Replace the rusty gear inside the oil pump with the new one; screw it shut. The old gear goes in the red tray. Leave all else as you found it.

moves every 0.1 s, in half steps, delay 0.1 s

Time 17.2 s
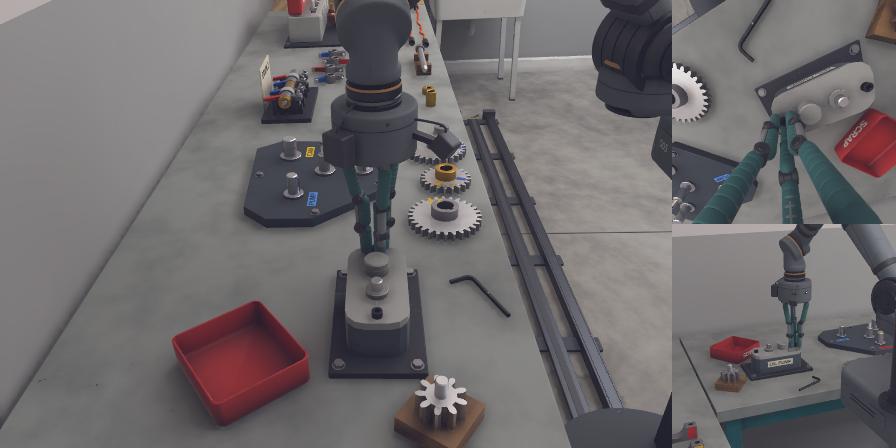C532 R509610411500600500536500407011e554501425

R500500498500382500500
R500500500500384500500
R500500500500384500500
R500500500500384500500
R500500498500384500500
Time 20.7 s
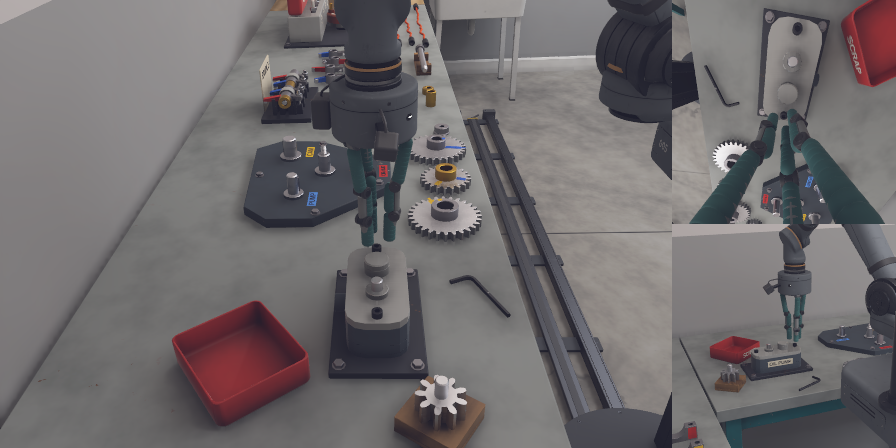C532 R509604411500600500425500433019e556498423

R500500500500606500500
R500500500502608500500
R500500500502606500500
R500502500500606500500
R500510500500606500500
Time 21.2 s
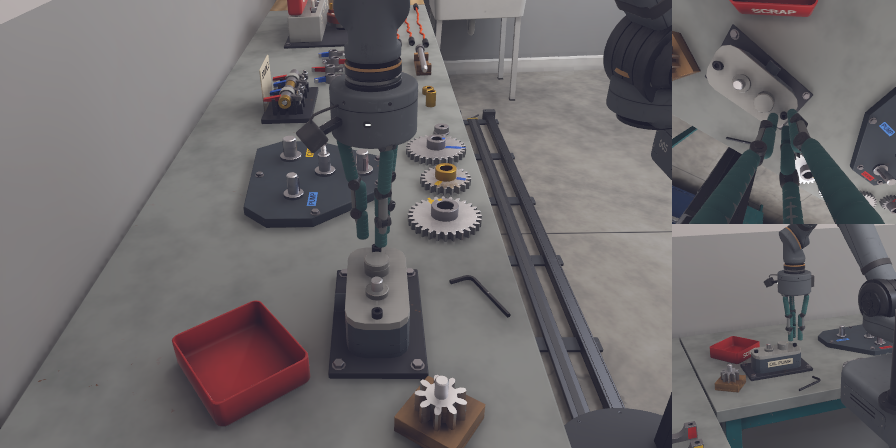C532 R509604411500600500404500530019e557498420

R500520500500604498500
R500526500500584500500
R498526500502562500500
R500516500502534500500
hold
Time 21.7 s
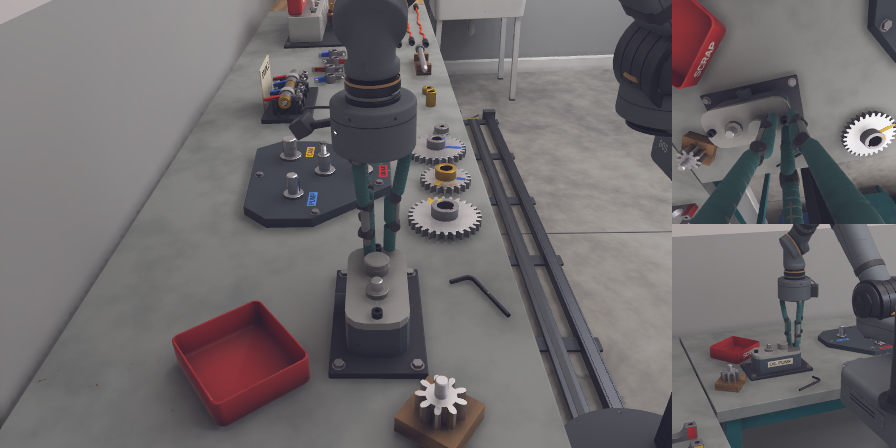C532 R509610411500600500459500591019e555500417

hold
R500500500500490500481
R500500500500474500500
R500500500500436500500
R500500500500400500500
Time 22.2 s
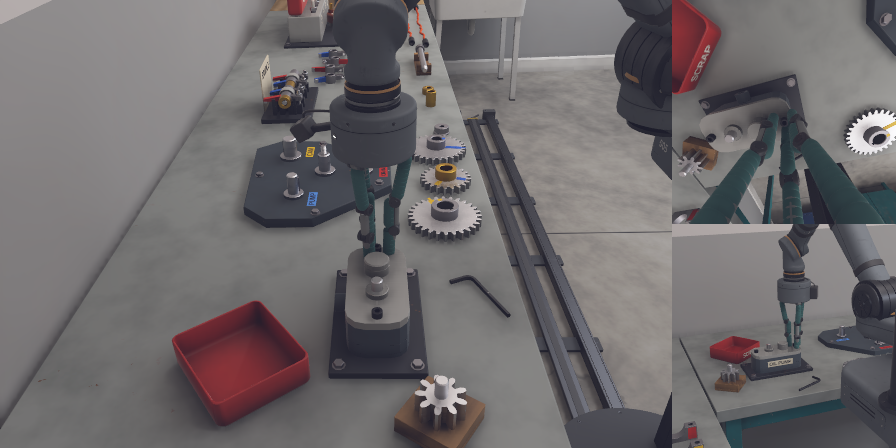C532 R509610411500600500455500589015e554500417

R498500500498386500500
R498500500498384500500
R498500500500382500500
R498500500500382502500
R498500500498384502500
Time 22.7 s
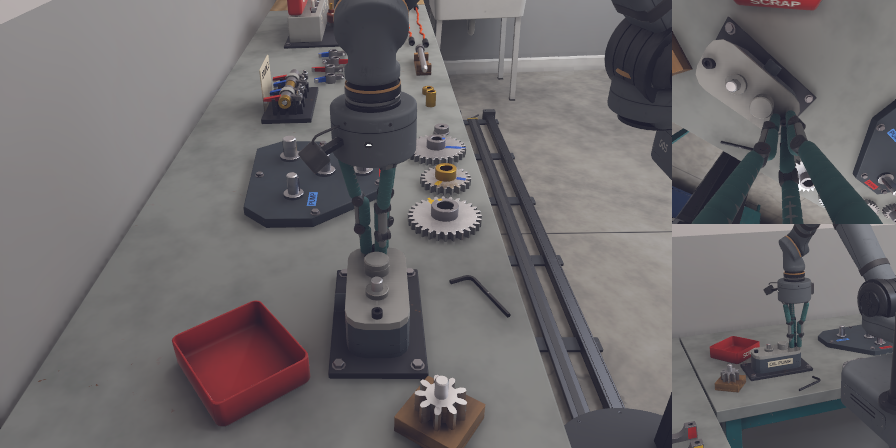C532 R509610411500600501400500506011e554500419

R498500500500384500500
R498500500500382500500
R500500500500382500500
R500500500500384500500
R500500500500384500500
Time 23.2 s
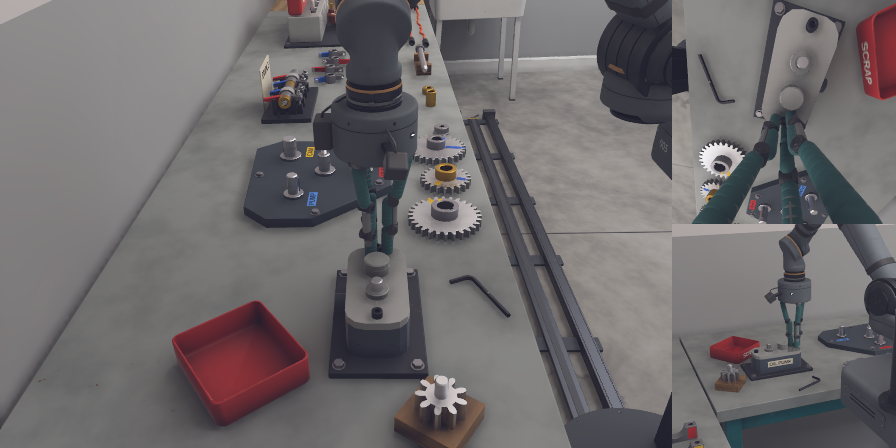C532 R509610411500600500451500413011e554500422

R500500500500382500500
R500500500500384500500
R500500500500382500500
R500500500500384500500
R500500498500382500500
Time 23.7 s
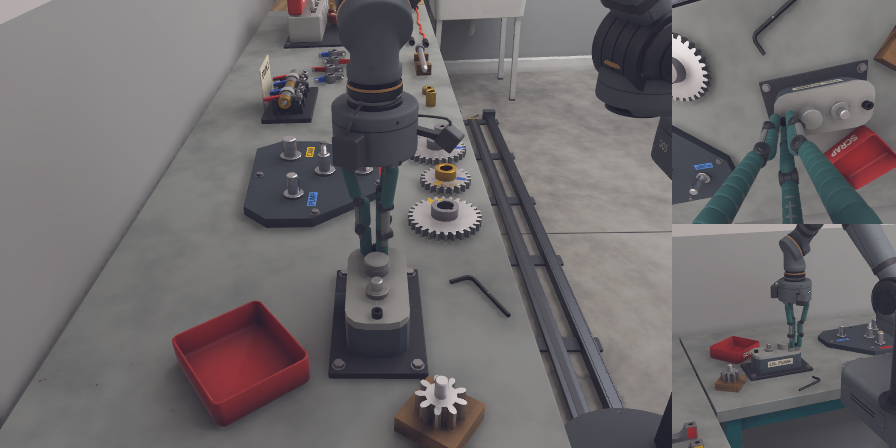C532 R509610411500600500556500417011e554501425

R500500498500382500500
R500500498500384500500
R500500500500384500500
R500500500500384500500
R500500498500384500500
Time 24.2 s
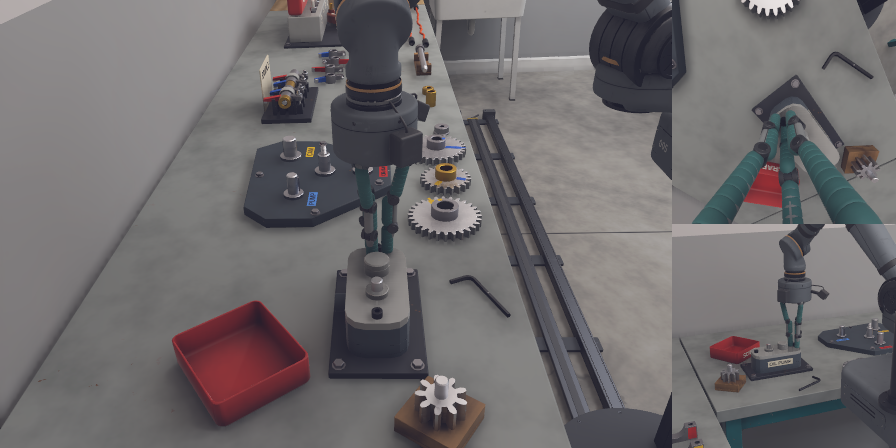C532 R509610411500600500599500514011e554502427

R500500498500384500500
R500500498500390500500
R500500498500432500500
R500500498500476500500
hold
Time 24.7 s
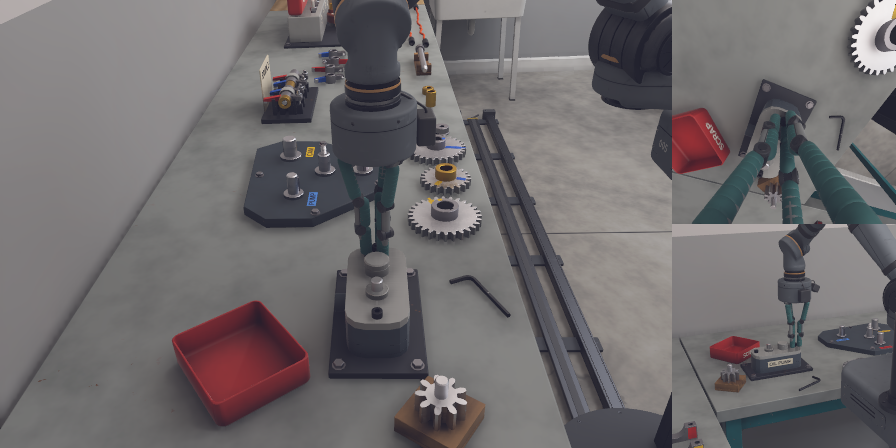C532 R509610411500600500546500589011e554503428

hold
R500498498500506500510
R500496498500516500507
R500484500500540500500
R500474502500564500500
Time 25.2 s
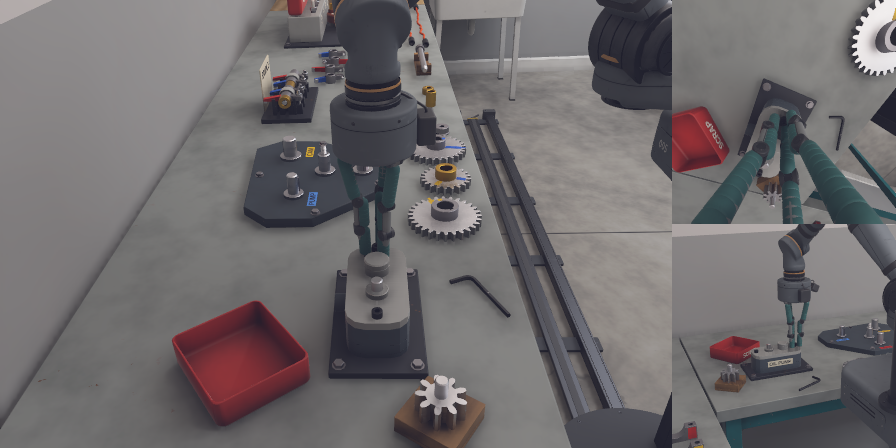C532 R509610411500600500549500587017e554503428

R500474502500586500500
R500482500500600500500
R498490500500606500500
R500498500500606498500
R500500500500606498500
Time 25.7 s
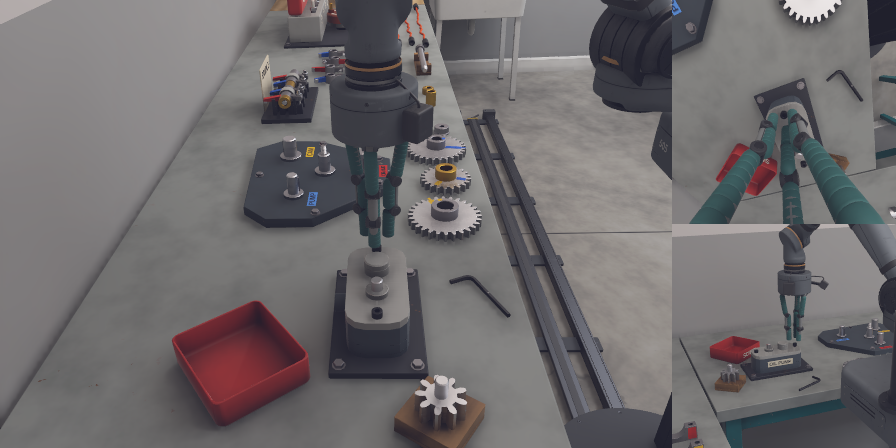C532 R509604411500600500597500524019e556500427

R500500500500608500500
R500500500500608500500
R500500500500606500500
R500500502502606500500
R500500500502608500500
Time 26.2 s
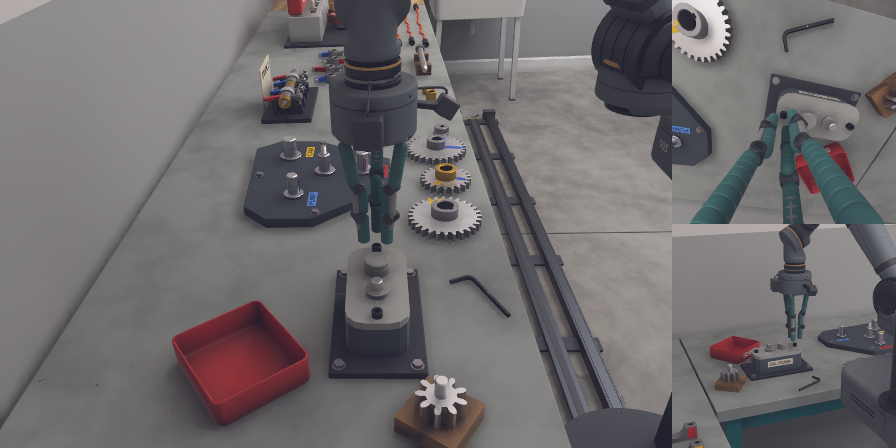C532 R509604411500600499571500430019e556499426

R500500500500606500500
R500500500500608500500
R500500500500608500500e500500498
R500500500500606500500
R500500502500606500500
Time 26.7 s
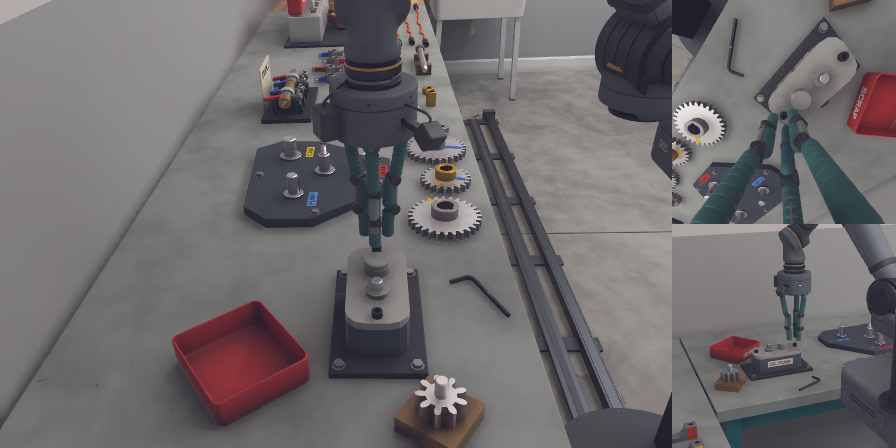C532 R509604411500600500477500403019e556498424

R500500500500608500500
R500500498500608500500
R500500500500606500500
R500500500502606500500
R500500500502608500500
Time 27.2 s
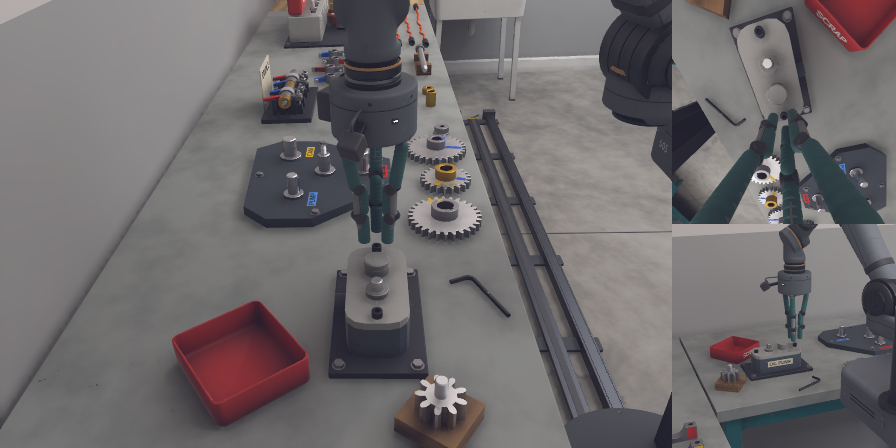C532 R509604411500600500405500468019e557498422

R500500498500608500500
R500502500500608500500
R500510500500606500500
R498520500502602500500
R500526500502586500500
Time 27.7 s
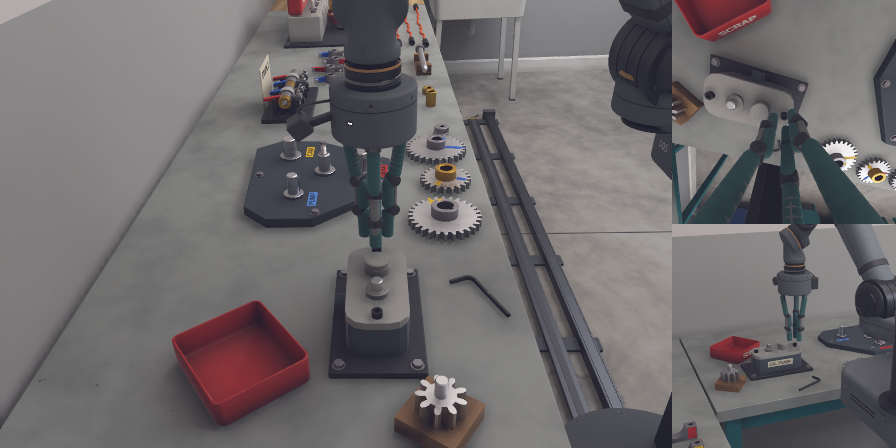C532 R509605411500600500424500565019e557498419

R500526500500562500500
R500516500500532500500
R500504500500510500500
R500500500
hold
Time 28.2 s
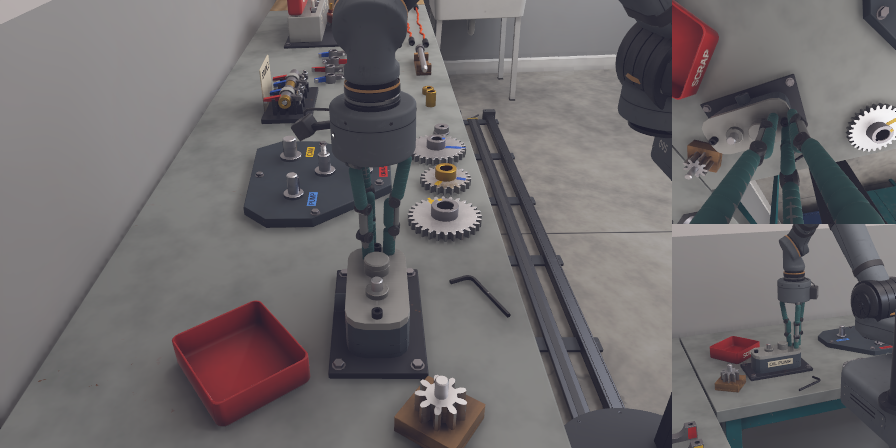C532 R509610411500600500463500593019e555500416

R500500502500496500481
R500500502500490500500
R500500500500476500500
R498500500500438500500
R498500500500402500500
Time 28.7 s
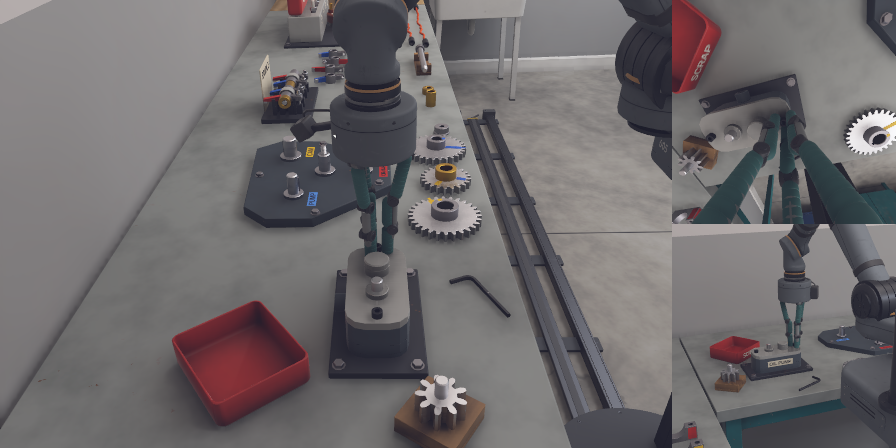C532 R509610411500600500455500589012e554500417

R498500500500384502500
R498500500500382502500
R498500500500384500500
R498500500500384500500
R498500500498382500500
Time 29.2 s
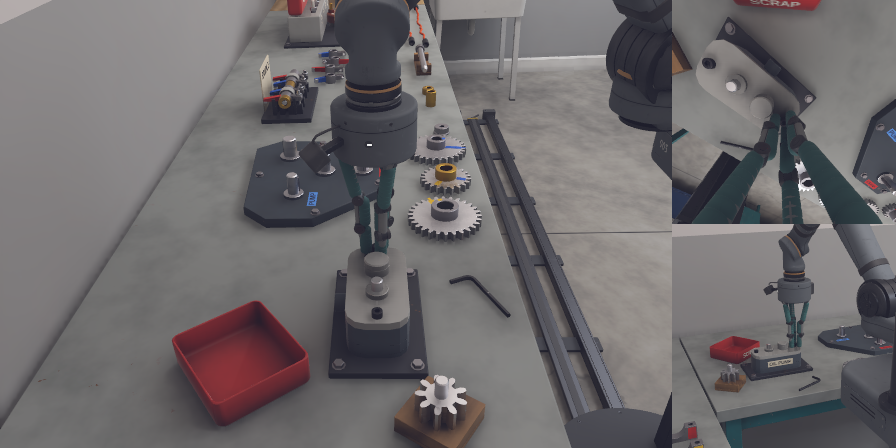C532 R509610411500600501400500507011e554500419

R498500500498384500500
R500500500500384500500
R500500500500382502500
R500500500500382500500
R500500500500382500500
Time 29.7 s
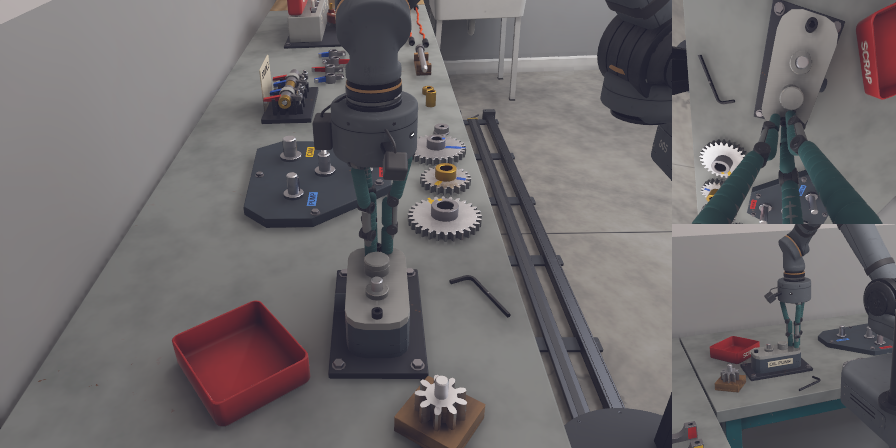C532 R509610411500600500450500413011e554500422

R500500500500384500500
R500500500500384500500
R500500500500384500500
R500500500500384500500
R500500500500382500500
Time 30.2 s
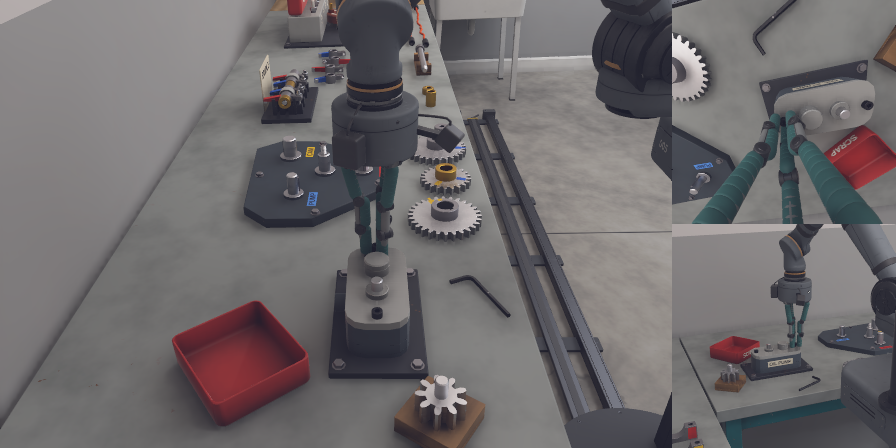C532 R509610411499600500556500417011e554501425

R500500498500382500500
R500500498500384500500
R500500498500382500500
R500498500500382500500
R500498500500382500500
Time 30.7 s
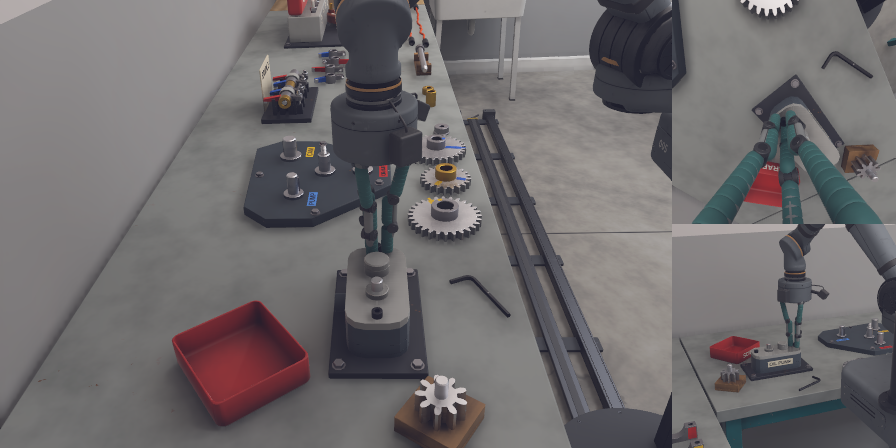C532 R509610411500600500599500514011e554502427

R500498498500384500500
R500496498500392500500
R500496500500432500500
hold
hold
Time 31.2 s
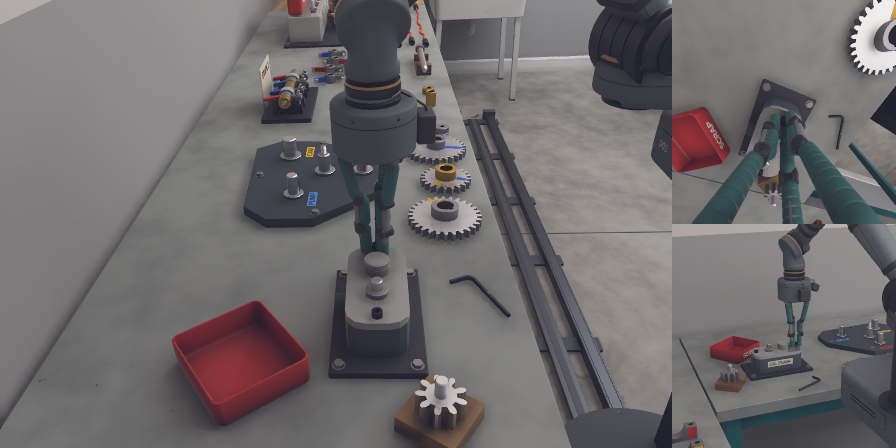C532 R509609411501600500545500589011e554503428

hold
R500500500500500500510
R500500500500500500508
hold
hold
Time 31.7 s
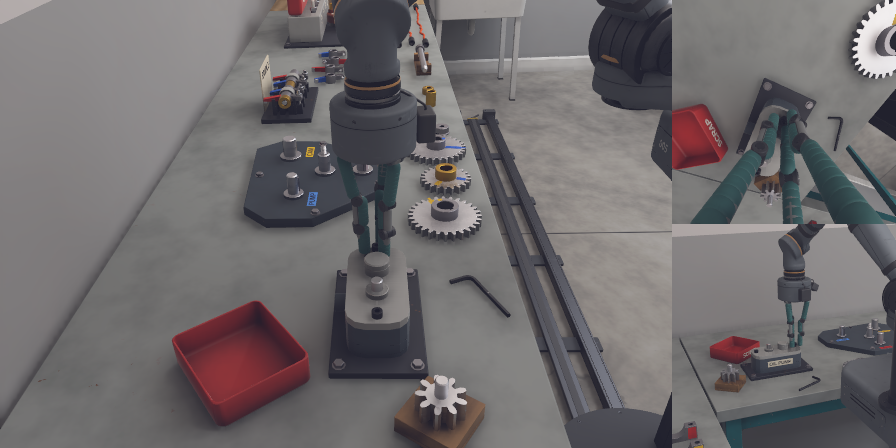C532 R509609411501600500544500590019e554503428

R500500500500504500500
R500498500500508500500
R500490500500526500500
R500476500500552500500
R500470500500576500500
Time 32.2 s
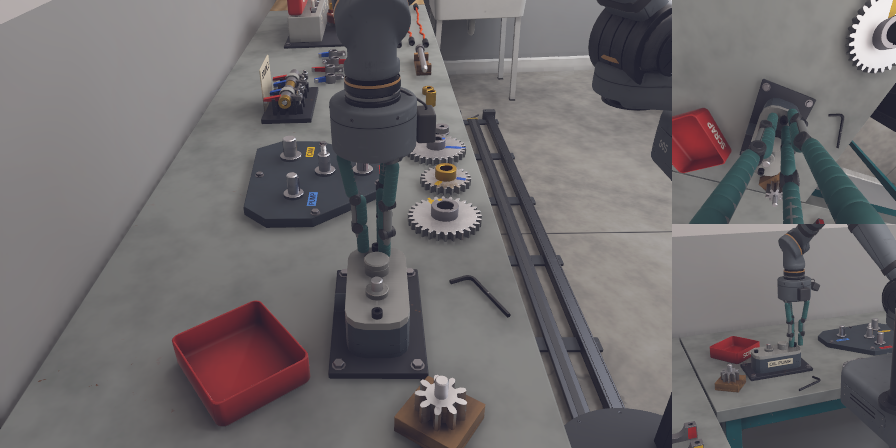C532 R509608411501600500553500585020e555502428

R500474500500598500500
R500482498500610500500
R501492494500614500500
R499498486500614498500
R498502480500614498500
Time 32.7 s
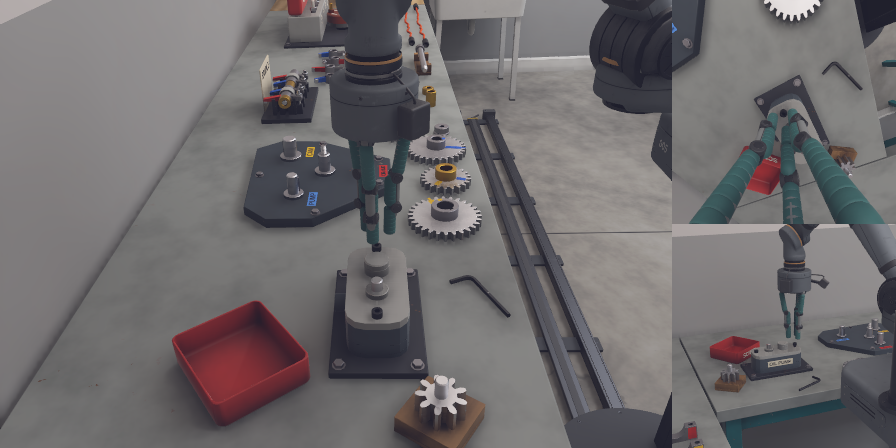C532 R509603411500600499600500510020e557499427

R497502472502614500500
R498500466502614500500
R498500462500614500500
R498500458500614500500
R497500455500614500500
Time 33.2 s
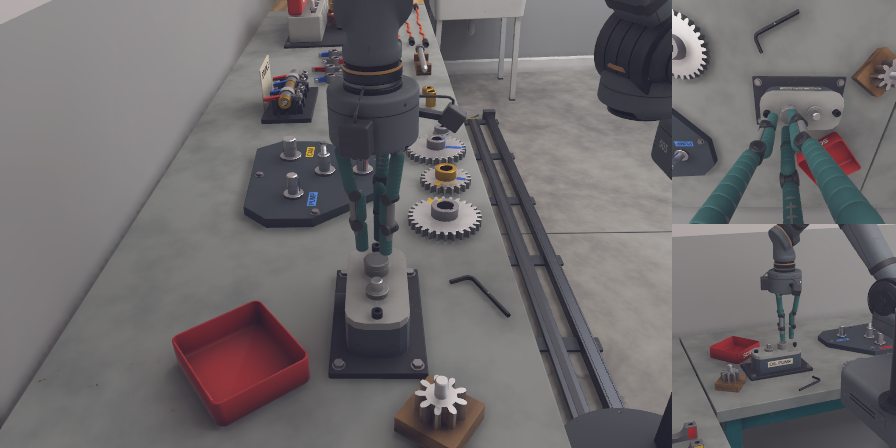C532 R508603403500600500555500417020e556500420

R497500453500614500500
R497500453500614502500
R497500455500614502500
R496500457500614500500
R496500459500614500500
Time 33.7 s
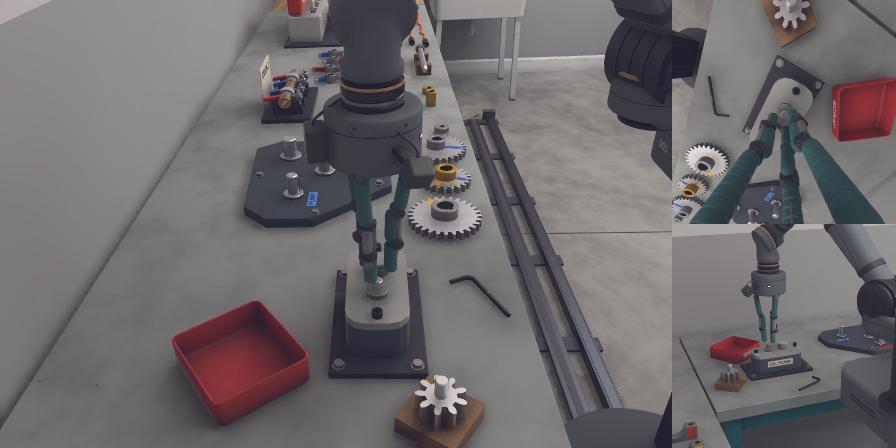C532 R507603390500600500452500412020e556501409

R498500464500614500500
R499500470500614500500e498506480
R498500478500614500500
R497500488500614500500
R499508492500614500500
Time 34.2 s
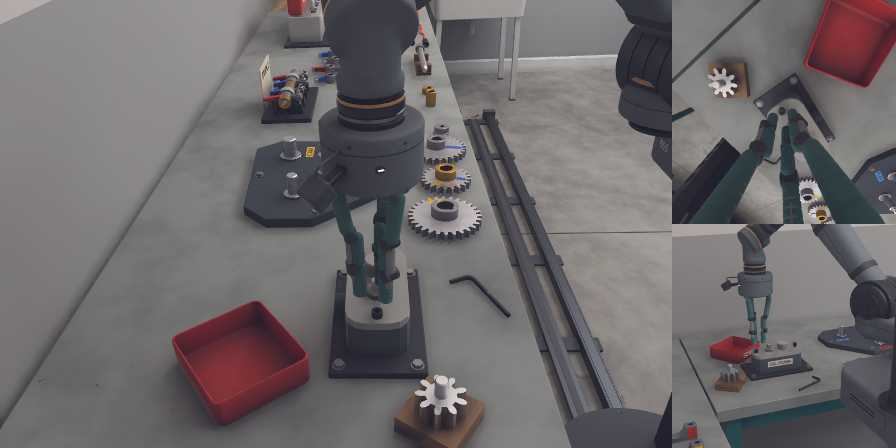C532 R507603381500600500400500502020e555503402

R501520494502612500500
R500532498502600500500
R500536500500576500500
R500530502500550500500
hold
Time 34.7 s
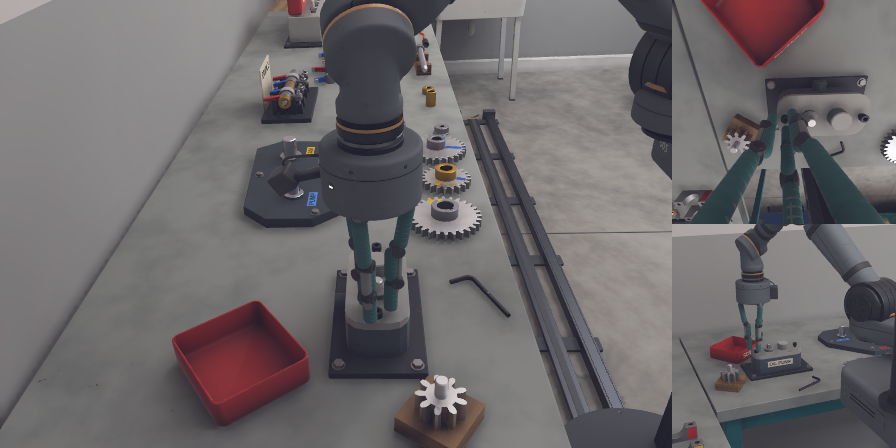C532 R507609380501600500444500583020e553506398

R500502500500504502500
hold
hold
R502502500500498500490
R500502500500496500490
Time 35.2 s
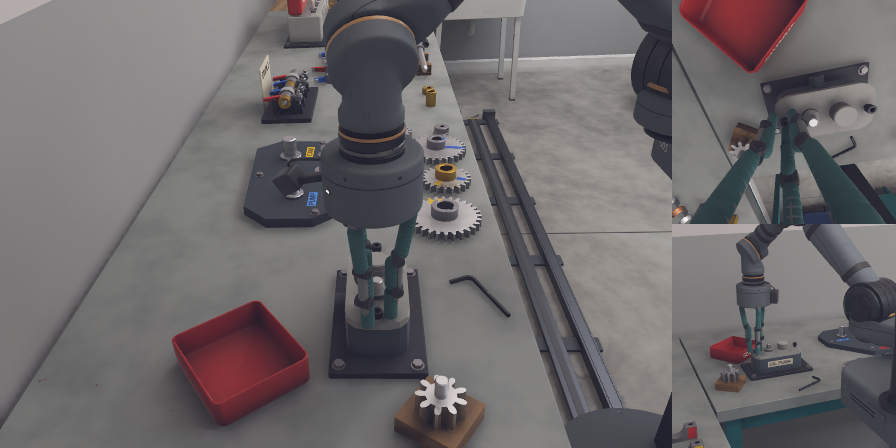C532 R507610380500600500453500588019e553506398

R500502500500494498490
R500502500500492500484
R498502500500482500500
R498502500500466500500
R496502500500432500500
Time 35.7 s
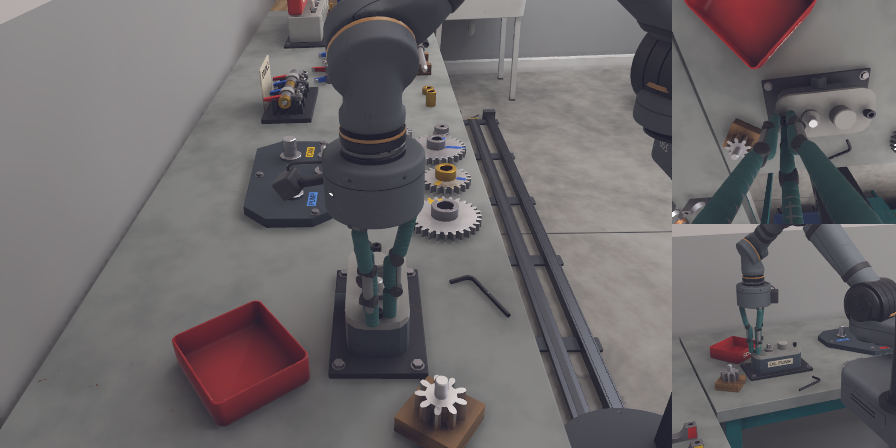C532 R507610380501600500443500582012e553506398

R496502500500400500500
R496502500498386502500
R496502500498382502500
R496500500500382500500
R496500500500382500500
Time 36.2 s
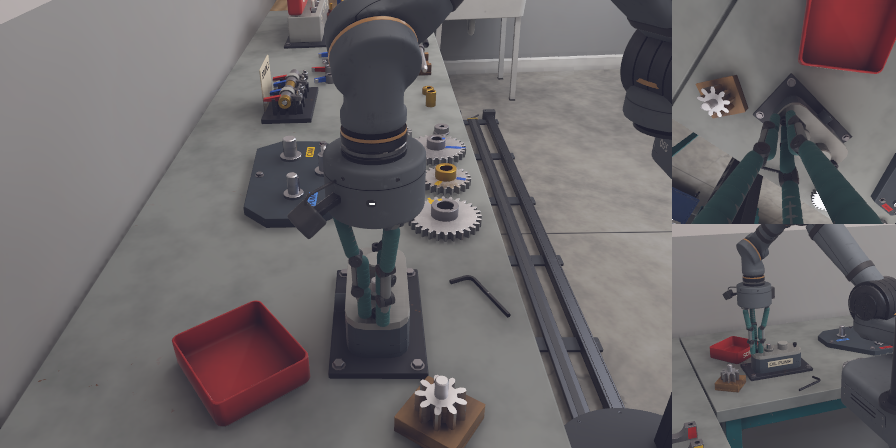C532 R507610380500600500400500501012e553506400

R496500500500382500500
R498500500498384500500
R498500500498384500500
R498500500498384502500
R498500500500384502500
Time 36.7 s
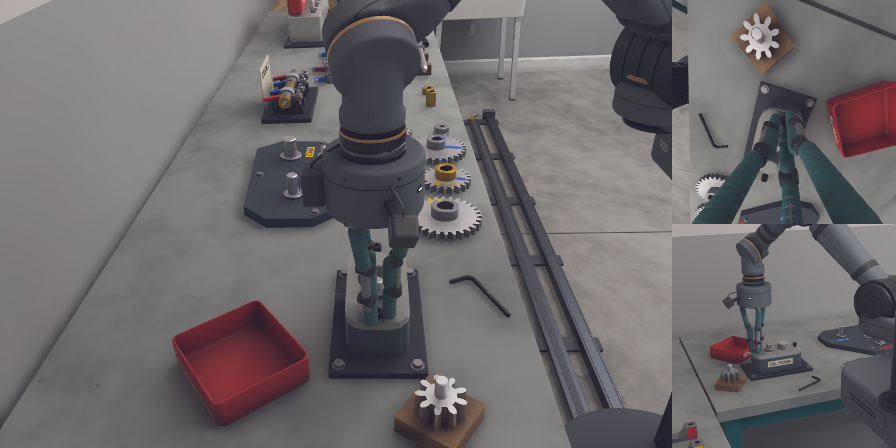C532 R507610380500600500454500411012e552506402

R498500500500384500500
R498500500500384500500
R498500500500386500500
R498500500500384500500
R498500500500384500500
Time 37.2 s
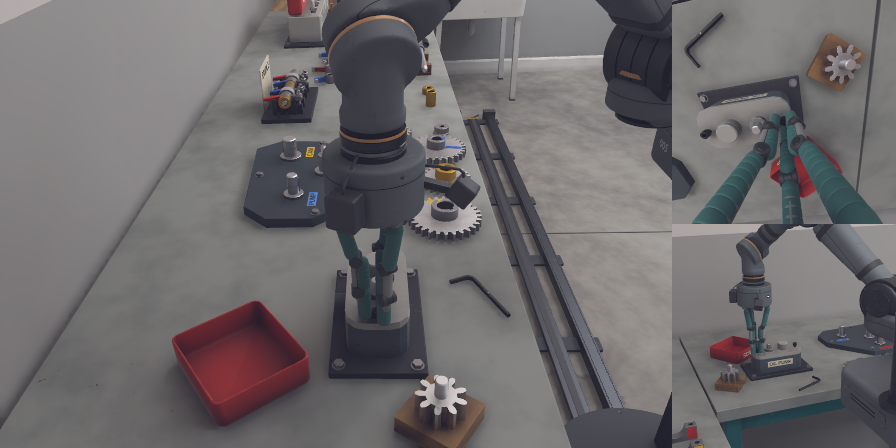C532 R507610380500600500559500419012e552507404

R498500500500386500500
R498500500500386500500
R498500500498384500500
R498500500498384500500
R498500500500384502500
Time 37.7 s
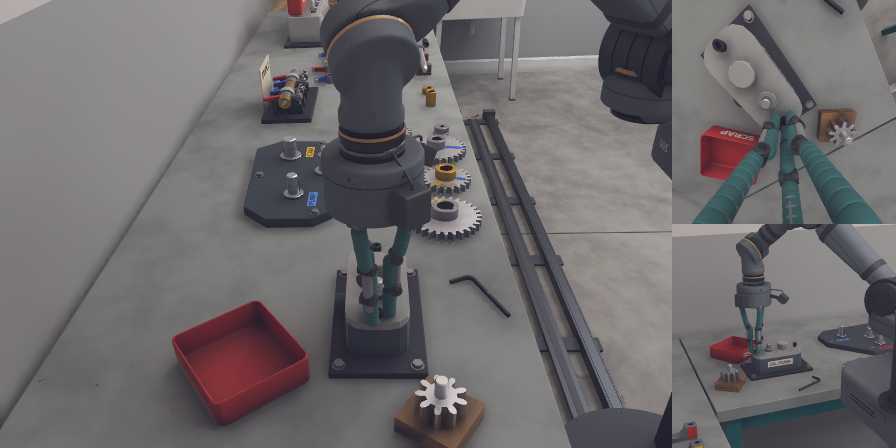C532 R507610380501600500599499516012e551508406

R498500500500384502500
R498500500500384500500
R498500500500394500500
R498500500500434502500
R498500500500476502500
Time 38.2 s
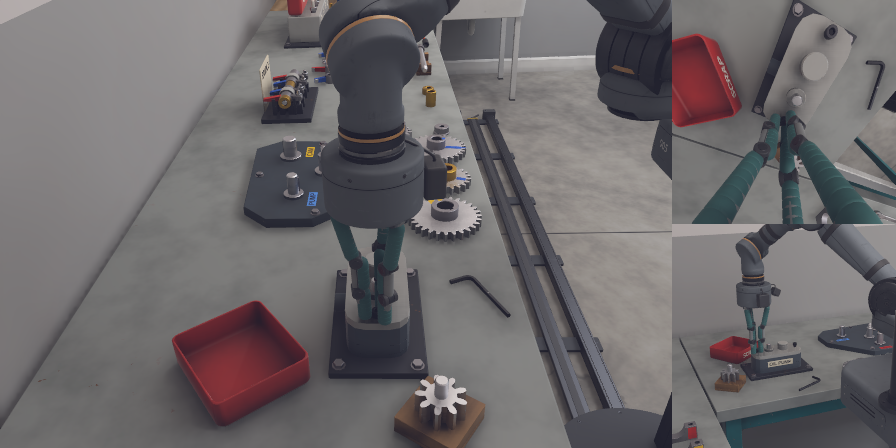C532 R507610380501600500538499592012e551509407

hold
R498500500500500500500
hold
R498500500500502500510
R498500500500506500507
R498498500500518500500
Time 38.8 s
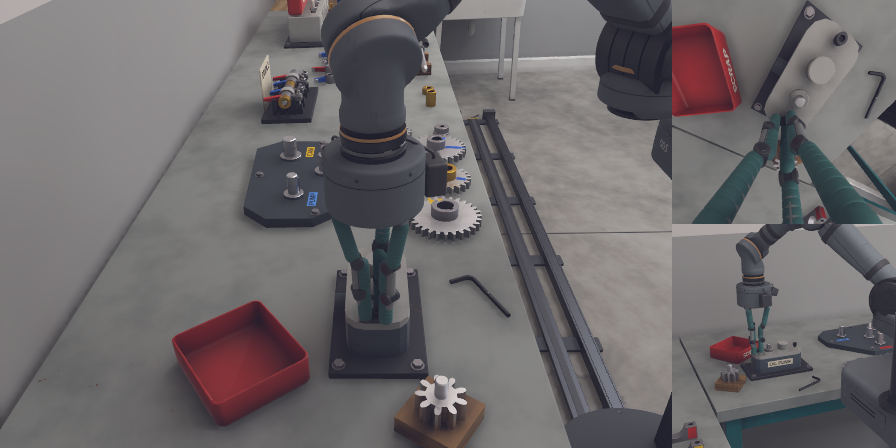C532 R507610380500600500534500594013e551509407

R500498500500550500500
R502498498500584500500
R502498498500604500500
R500496500500612500500
R500498500500612500500
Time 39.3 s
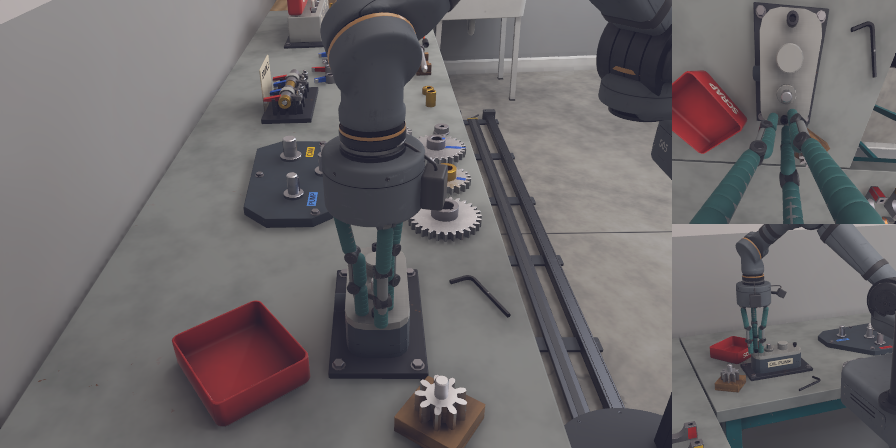C532 R507610380500600500580500560019e551508406

R500500500500612500500
R500500500500612500500
R500500500500612500500
R500500500500612500500
R500500500500612500500
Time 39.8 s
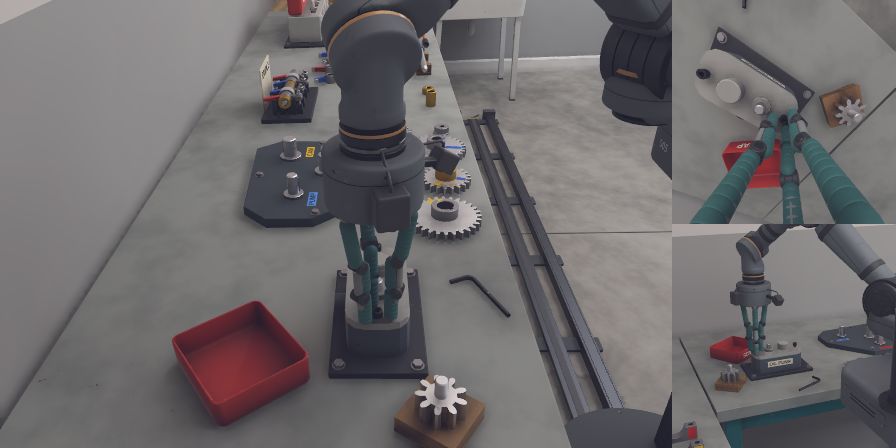C532 R507609380500600500591500459019e552507405

R500500500500612500500
R500500500500614500500
R500500500500612500500
R500500500500612500500
R502500500500612500500
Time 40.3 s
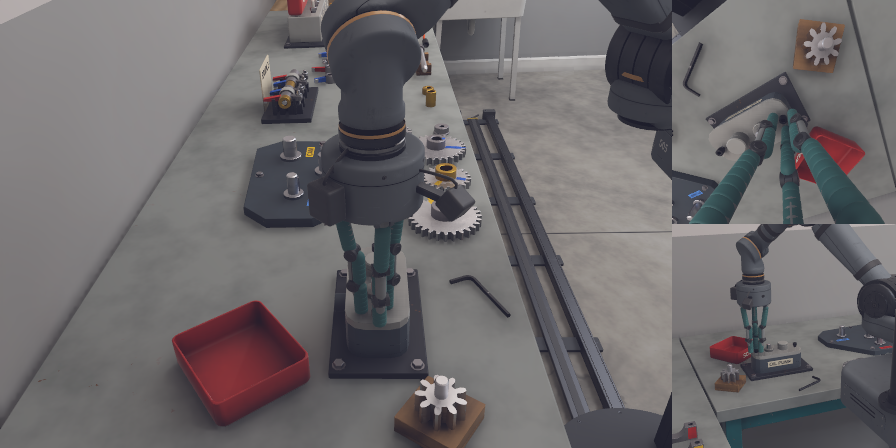C532 R507609380500600500507500400019e552506403

R500500500500612500500
R500500500500612500500
R500500500500612500500
R500500500502614500500
R500500500502614500500
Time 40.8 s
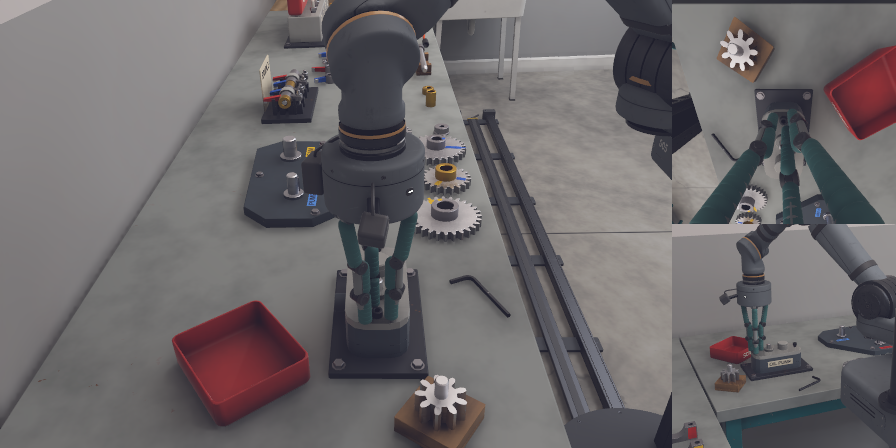C532 R507609380500600500416500445019e553506401

R500500500500612500500
R500500500500612500500
R500502500502612500500
R500504500502608500500
R500504498500596500500
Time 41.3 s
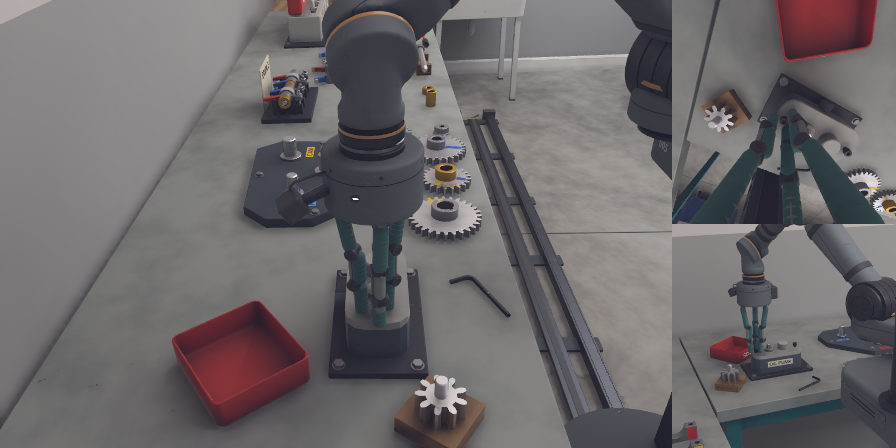C532 R507610380500600500412500548019e553506398

R500504500500576500500
R500504502500544500500
hold
hold
R502502500502488500481
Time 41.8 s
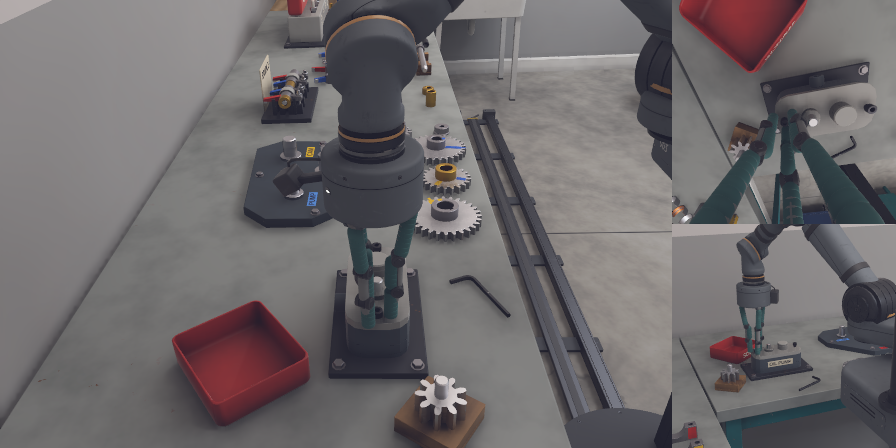C532 R507610380500600500453500588019e554506397

R502502500502472500500
R500502500500436500500
R498500500498402500500
R498500500500386500500
R498500500500382500500
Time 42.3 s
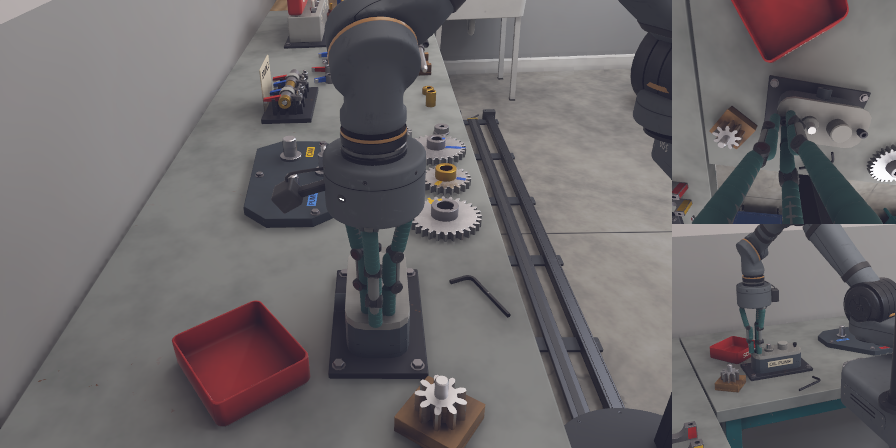C532 R507610380500600500418500558012e553506398

R498500500500382500500
R498500500498384500500
R498500500498384500500
R498500500500384500500
R498500500500382502500
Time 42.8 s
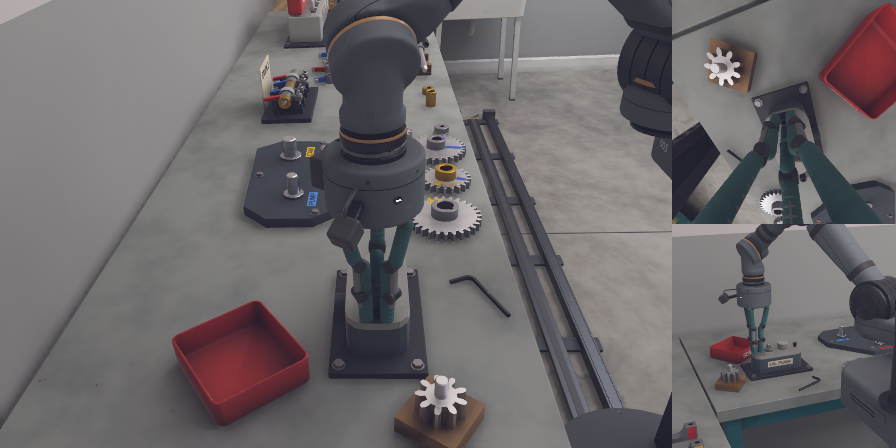C532 R507610380500600500412500452012e552506400

R498500500498382500500
R498500500500384500500
R498500500500382500500
R498500500500382500500
R498500500500384500500
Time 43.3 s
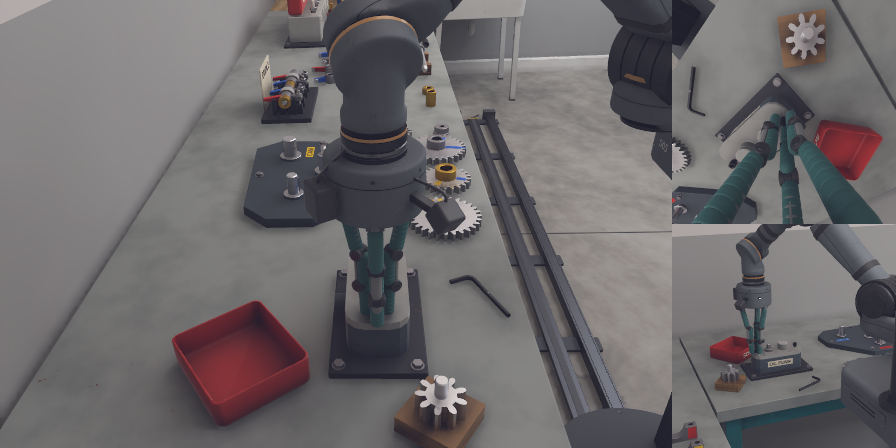C532 R507610380500600500505500400012e552506403

R498500500498384500500
R498500498498382500500
R498500498500382500500
R498500498500382500500
R500500498500384502500
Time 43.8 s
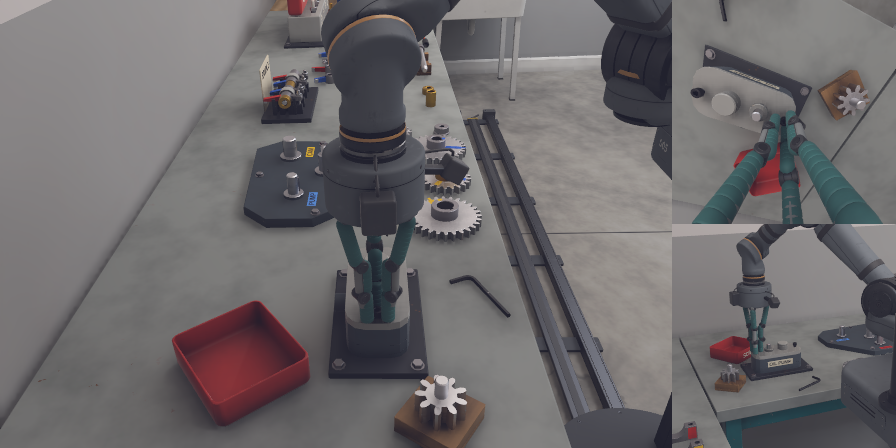C532 R507610380500600500592500460012e551507405

R500500500500384502500
R500500498500382500500
R500500498500382500500
R500500498500382500500
R500500498500392500500
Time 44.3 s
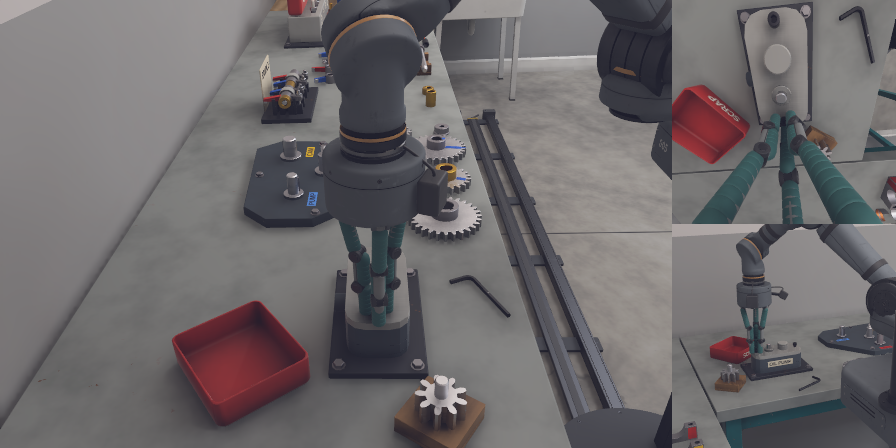C532 R507610380500600500576500565012e551508406

R500500498500432500500
R500500498500476500500
hold
hold
R500500498500506500510
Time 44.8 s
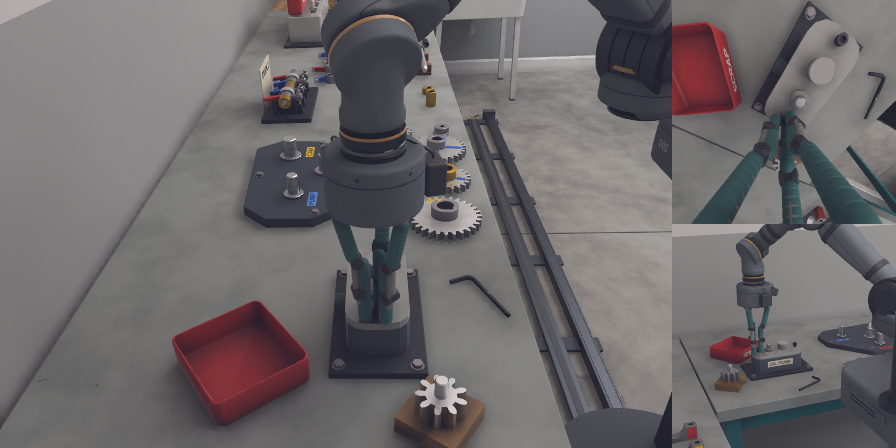C532 R507610380500600500533500594012e551509407

R500498498500518500507
R500496498500552500500
R500496502500586500500
R498498502500604500500
R500498502500610500500
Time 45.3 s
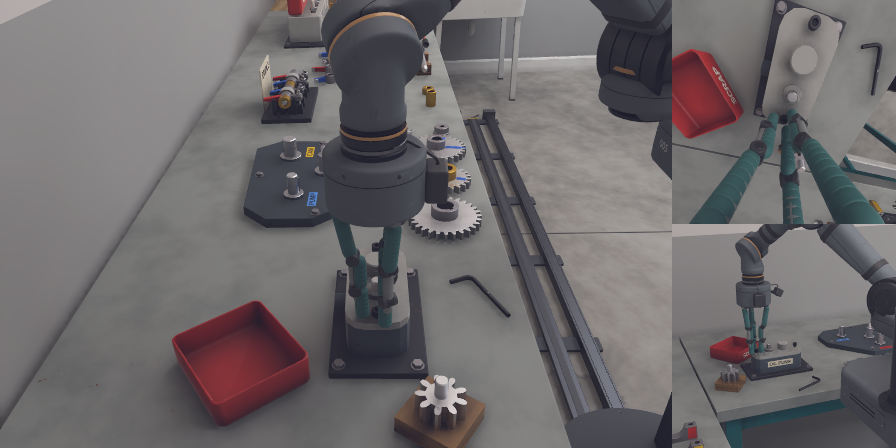C532 R507610380500600500565500576019e551508406

R500498500500612500500
R500500500500612500500
R500500500500612500500
R500500500500614500500
R500500500500612500500
